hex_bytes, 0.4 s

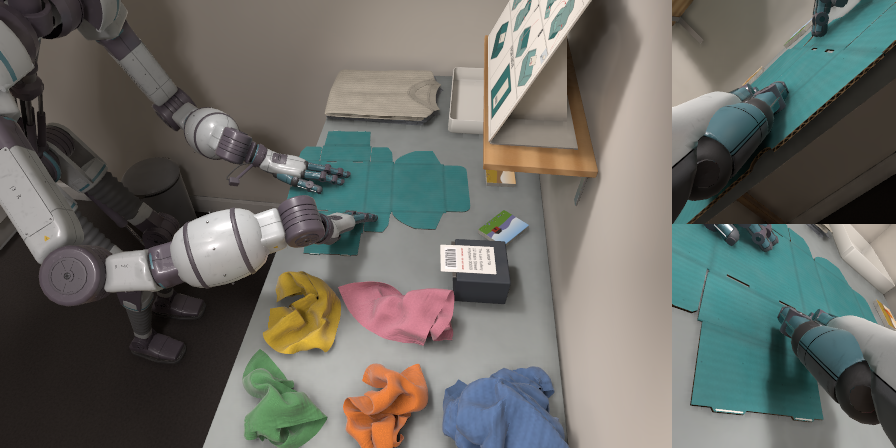R -48 941 811, 13 99 -8, 53 0 85, 36, tips 72 128 92, 38 178 118, 6 191 124. L -149 983 1103, 38 92 10, -92 36 17, 35, tips 71 -129 90, 38 -179 116, 6 -190 125. Base. Camera 1728, -5 71 70, 100 7 0

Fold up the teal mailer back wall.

800807819800800800B5C80080080080080C7FA7FB7F280C7FB80480F800800800B4A80680B8107FE83384A7FE7FD7F0800800800
